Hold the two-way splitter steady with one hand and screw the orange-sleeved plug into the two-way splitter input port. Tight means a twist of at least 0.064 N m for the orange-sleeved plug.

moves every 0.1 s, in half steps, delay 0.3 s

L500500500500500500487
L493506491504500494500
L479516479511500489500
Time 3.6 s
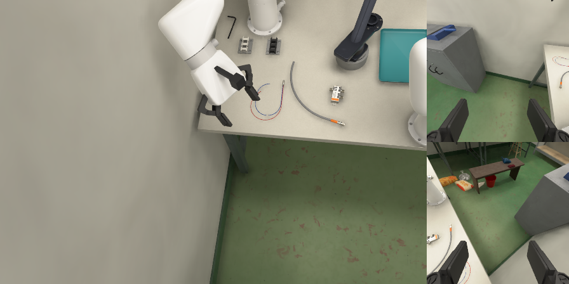C566 R474726355547567443430489429089e487669486 L595738295416553486486504599089e603673395

L458528463520502477500
L441538454526502470500
L421546447527502460500
L407554450525500456500
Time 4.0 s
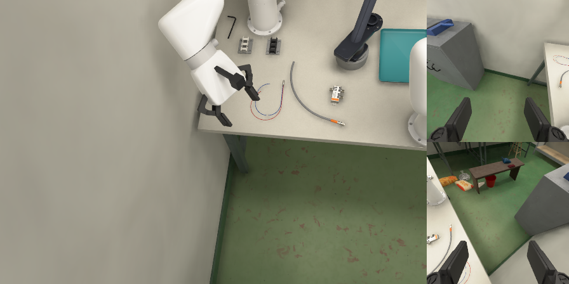C566 R474726355547567443430489430089e487669486 L594739293418556488486502599082e603673394

L394554459519498453500
L386556470515498453500
L381556482509498453500
L380558494503498454500
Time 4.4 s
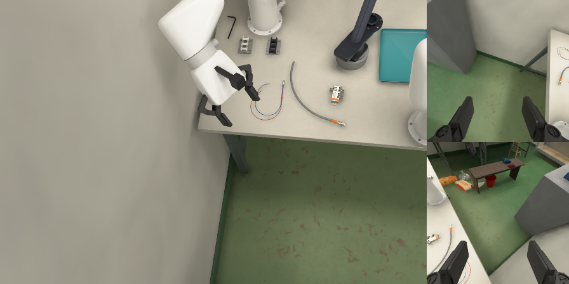C566 R474727355547567443430489429089e487669486 L578749283437578502486486598076e604670384

L381558508495498456500
L380560520491498457500
L386560532485498461500
L389564545478500464500
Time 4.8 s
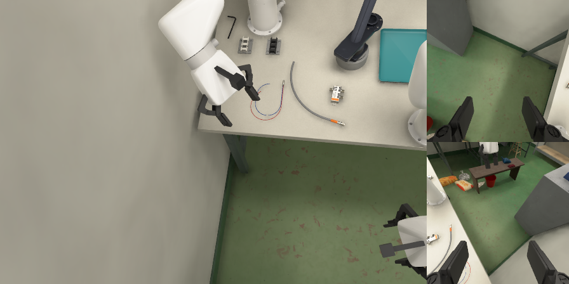C566 R474726355547567443430489430089e487669486 L555760279464593507479485597076e602669374

L394566557474502468500
L403566566470504474500
L411562578465506480500
L418558591461510487500
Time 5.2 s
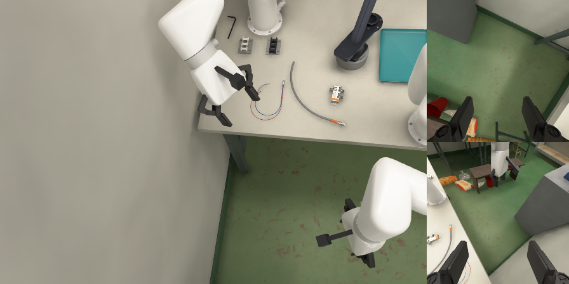C566 R474727355547567443430489430089e487669486 L533773286489599497477500597076e599669366

L427554601460514497500
L439550610463516508500
L450540619469520516500
L459530628474522522500
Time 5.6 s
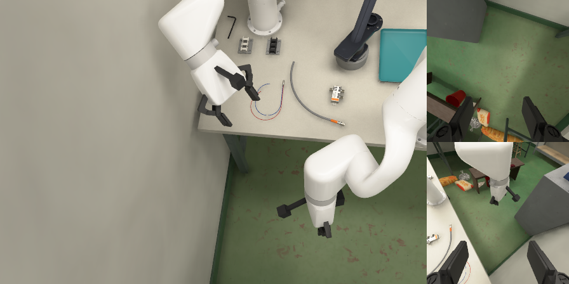C566 R474727355547567443430489430089e487669486 L515784302500597475483525595076e595671359

L473522633484524527500
L485516633494524530500
L501510636502524528500
L511506637508524527500
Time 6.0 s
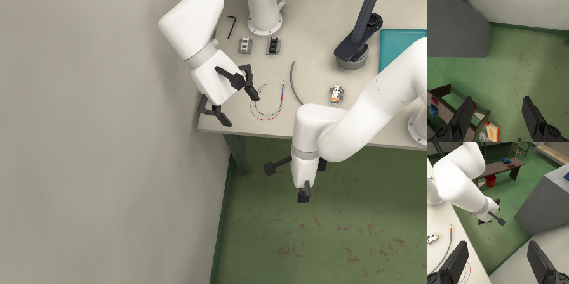C566 R474727355547567443430489429089e487669486 L506792325485589457491542590076e592671360

L523502634514524525500e533498578
L537502633521524521500
L552500628525524516500
L564500623527522510500
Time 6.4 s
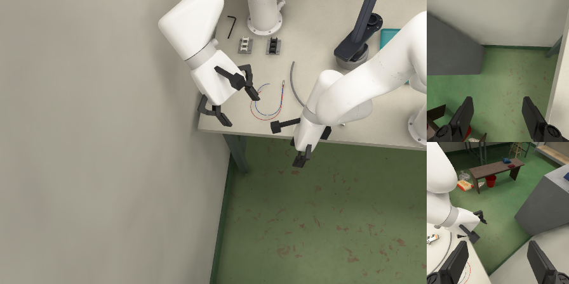C566 R474727355547567443430489429089e487669486 L506793352462585463498539592076e595670371

L575500615528520506500
L581500606528520502500
L586502594528518498500
L585500578524516496500
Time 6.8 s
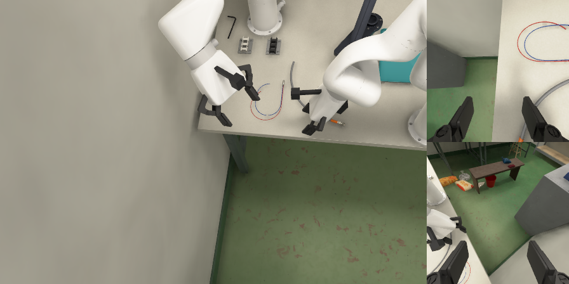C566 R474727355547567443430490429089e487669486 L517793378449584484510524596076e604670385

L574502559520512493500
L559500544514510495500
L540500529510506495500
L523498518506504496500
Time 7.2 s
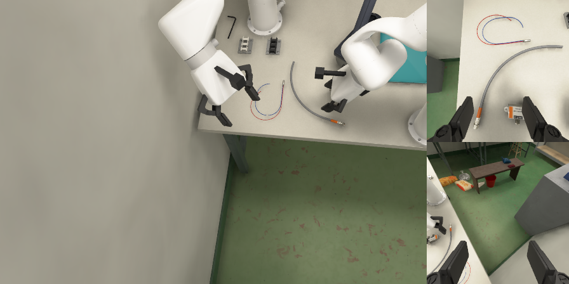C566 R474727355547567443430489430089e487669486 L534793395449586505522507597076e616670378

L509498509504502498500
hold
L500500500
hold
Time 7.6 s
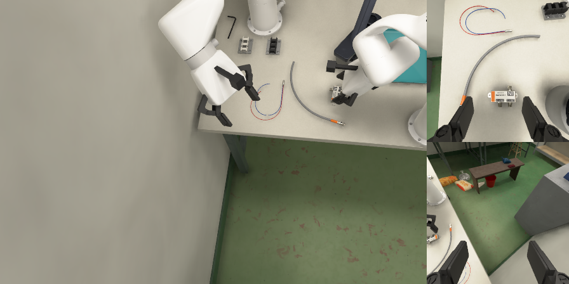C566 R474727355547567443430489430089e487669486 L542793400452587512526501597076e621670372

hold
L500502502500500500494
L502512504
L502526506e460494491
L504542506
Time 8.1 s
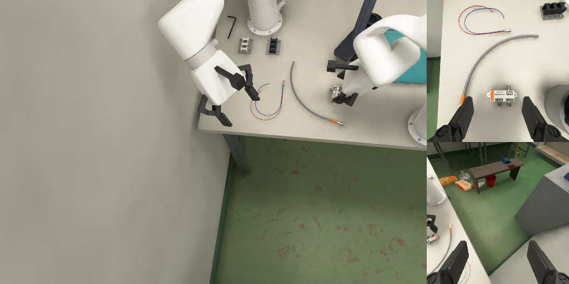C566 R474727355547567443430489429089e487669486 L542793400452587513526500597076e621670371

L501548510
L501546508
L500536506
L500522502
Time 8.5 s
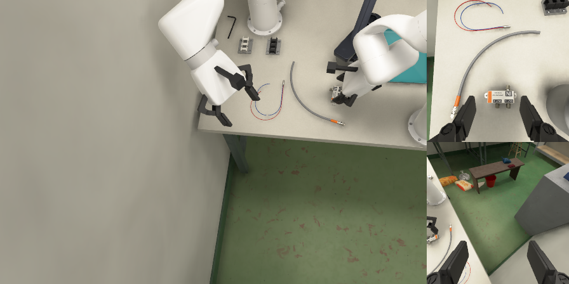C566 R474727355547567443430489430089e487669486 L542798402452587513526500597070e614669370

L500512500
hold
hold
L500500500
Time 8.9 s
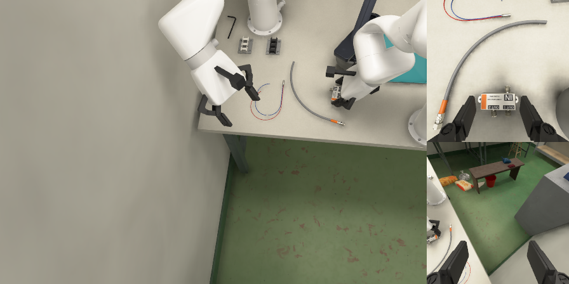C566 R474727355547567443430489429089e487669486 L542805403452587513526500597070e603669371

L500500500500500500460
L500500500500500500460
L500500500500500500460
L500500500500500500460
L500500500500500500460
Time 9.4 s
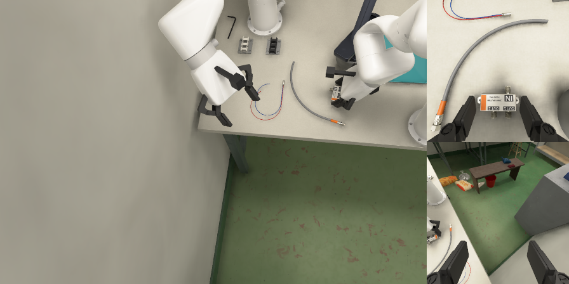C566 R474727355547567443430489429089e487669486 L542806403452587513526500597070e603669371

L500500500500500500490
L500500500500500500490
L500500500500500500490
hold
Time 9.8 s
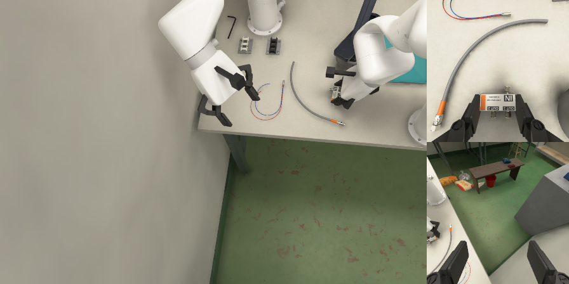C566 R474727355547567443430489429089e487669486 L542806403452587513526500597054e603669371

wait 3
L500476496
L497452488
L480434473500498502500
L461438455496492504500
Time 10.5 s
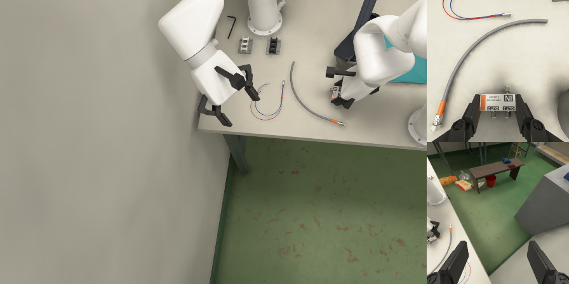C566 R474727355547567443430489429089e487669486 L542806403452587513526500597054e603669371

L423452447489484507500
L392472441481476511500
L381488428477474509500e438498558
L391490415474474504500
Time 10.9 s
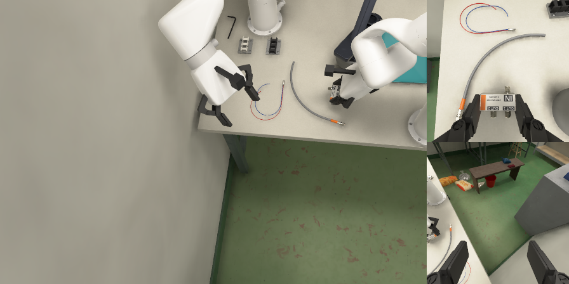C566 R474727355547567443430489429089e487669486 L539795398450586511524501597054e616670370

L404490401472476498500
L419490392472478492500
L434490381475482486500
L446492374476484476500
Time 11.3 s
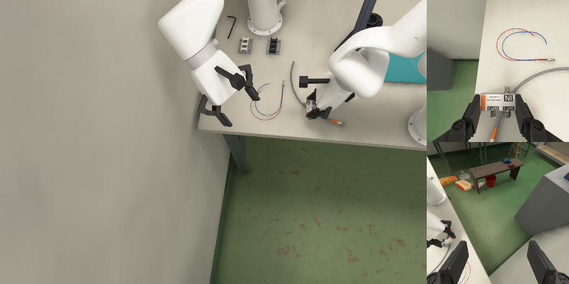C566 R474727355547567443430490429089e487669486 L517792384446583490508517598054e608670380

L469500370480488465500
L481500370485494457500
L500504382497502454500
L507502400507512452500
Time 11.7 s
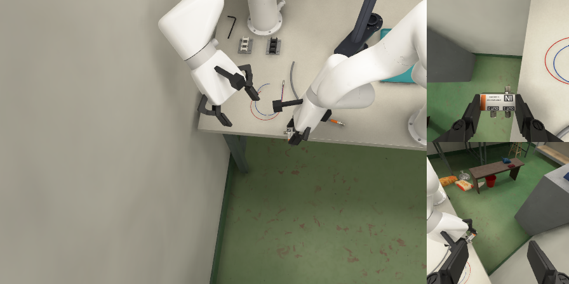C566 R474727355547567443430489429089e487669486 L504791365455584471498532595054e598669374

R506504502500500500461 L511500423519520455500
R519514509502498500500 L508496440529530460500
R537526516504496502500 L505494458538538468500e487510453
R555542524506492504500 L495488480545546479500
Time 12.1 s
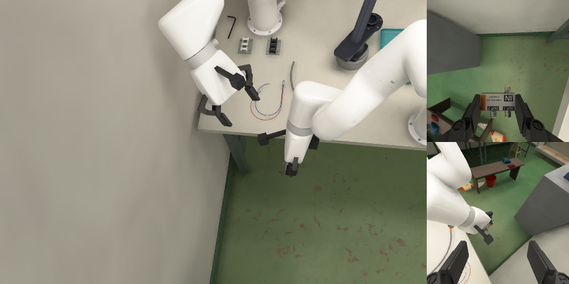C566 R474726355547567443430489430089e487669486 L501791339483592466510536593054e591670365

R572558533510490505500 L488482493551550489500
R588572540512488505500 L476474506554554500500
R594574540510490507500 L469472512553554510500
R594580540509490509500 L463468520553554518500
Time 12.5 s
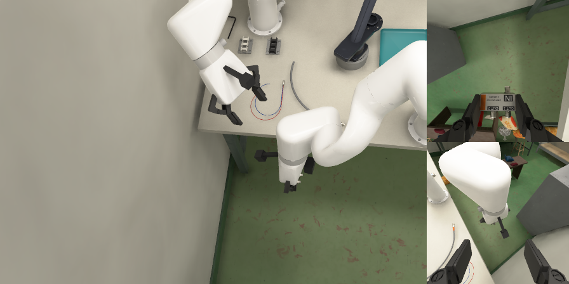C566 R480731358548569445432490428077e488669488 L502790330500599490537509592054e588672356

R598580541509488509500 L458464523553552524500
R594582540512488507500 L456460525552548530500e500540414
R592586538512488507500 L454460527552546534500
R590590536512488507500 L456460529554542536500
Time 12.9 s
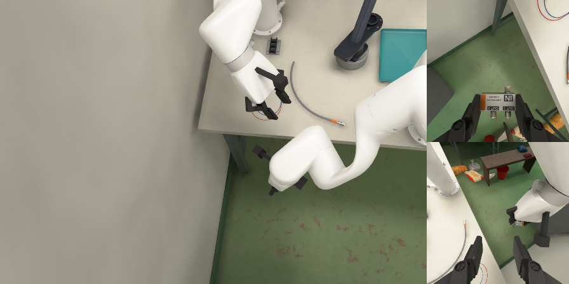C566 R498746366548575454438493422050e490669492 L497784332498597525569483571054e587675345

R588590534509488509500 L456458531554540536500
R586592534509488509500 L462460528556538536500
R580594529509490509500 L468464526558534534500
R571592523508490507500 L478474523558530528500
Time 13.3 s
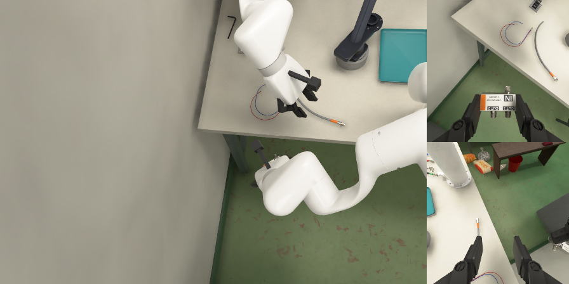C566 R516762373548580464445496417050e491669489 L488776337492581558590481538054e587684329

R559586516506492506500 L487482519555526520500
R540568507504494504500 L495492516543520513500
R526554504504496504500 L499498510532514506500
R514534499 L500500506522508503500
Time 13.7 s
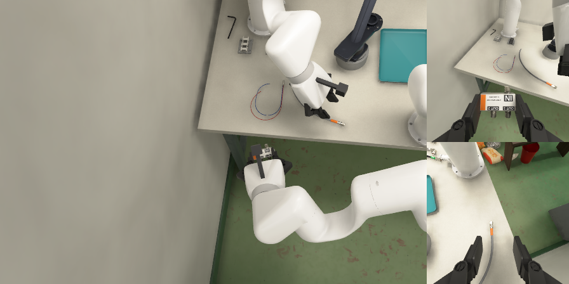C566 R532781379546585474452499412050e491669476 L482769342493552585599494512054e584701313

R510518501 L502500504512506501500
R502506498
L500500500502502500500
hold
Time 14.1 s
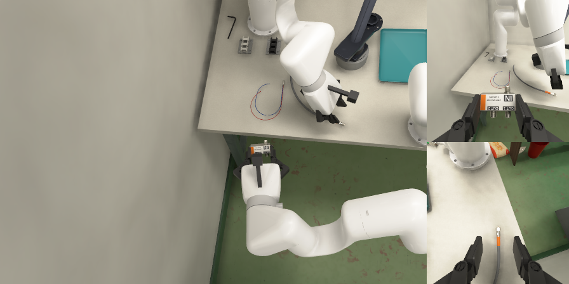C566 R538792380544587478455500411050e492672464 L481768344500530595600500500054e579714307

hold
hold
R500500500
hold
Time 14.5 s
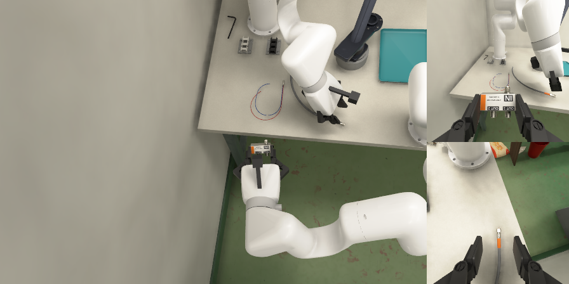C566 R539793380544587477455500411050e492672463 L481768344501527596600500499054e578716306

R500508498500498500474
R500520498
R502536496500496500500
R508546495500496500500
R509548493500496500500
R511540493
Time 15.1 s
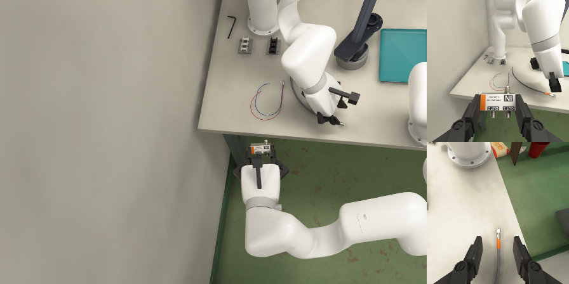C566 R539795380545587478455500411050e492672462 L481768344501527596600500499054e578716306

R506526496
R504514498
R502506498
hold
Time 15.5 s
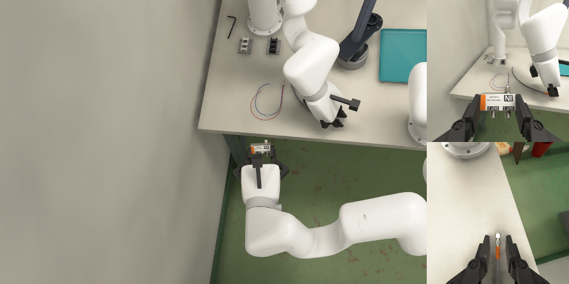C566 R540803378545587479458500409024e492676452 L481768344501527596600500499054e578716306

R502500500
hold
R500500500500500500476
hold
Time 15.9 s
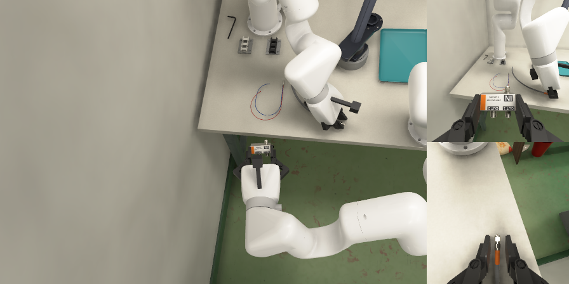C566 R541805378545587479458500409024e492677449 L481768344501527596600500499054e578716306

hold
hold
hold
hold
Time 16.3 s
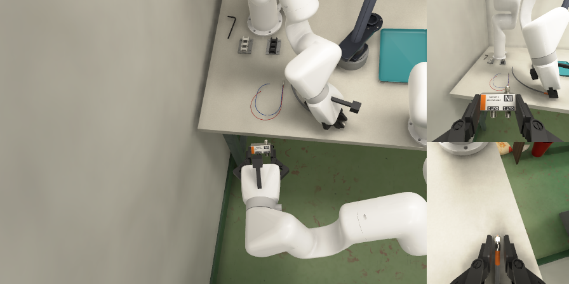C566 R541805378545587479458500409015e492677449 L481768344501527596600500499054e578716306

hold
hold
hold
hold
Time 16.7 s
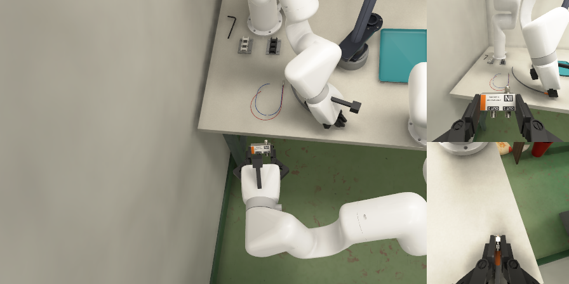C566 R541805378545587479458500409009e492677449 L481768344501527596600500499054e578716306

R498478500
R498452500
R492420497500502502500
R486408503502502506500
R476390496499506516500
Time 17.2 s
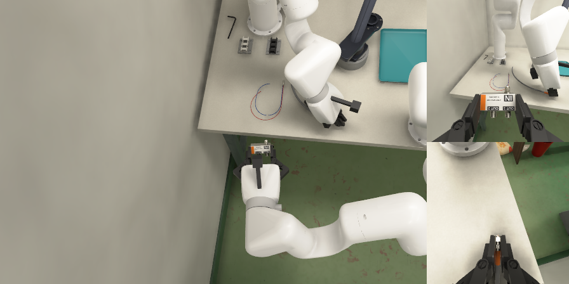C566 R541803378545587479458500409008e492677450 L481768344501527596600500499054e578716306

R466384498498510528500
R452388495497514540500
R440396494497514546500
R432410491496512554500
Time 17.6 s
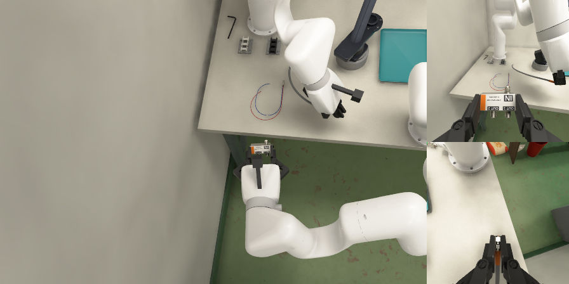C566 R538784378538589477455496411008e492671468 L481768344501527596600500499054e578716306

R427420489494512560500
R423434485494512566500
R423446483492512566500
R425458481491510568500
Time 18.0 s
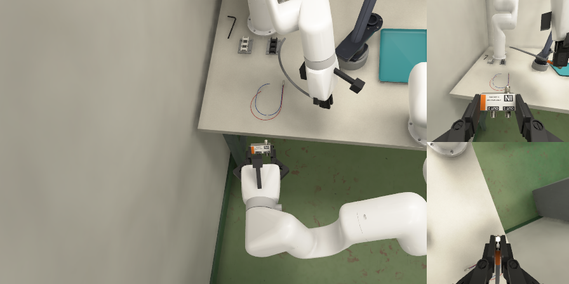C566 R526765377506596471451478415008e492669486 L481768344501527596600500499054e578716306

R427464479491508570500
R429474477491508570500
R432482473489508569500
R438492470487508569500
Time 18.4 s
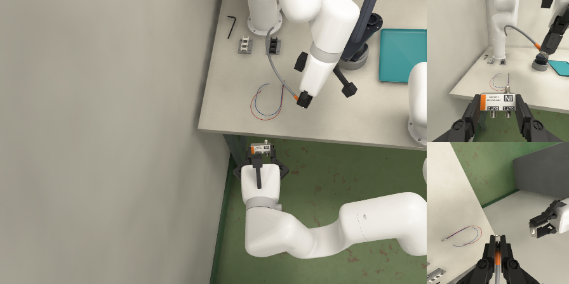C566 R511754374463587467460454421008e495670489 L481768344501527596600500499054e578716306

R442500466488508567500
R450510463488506559500
R459520459491504549500
R471528458494502530500
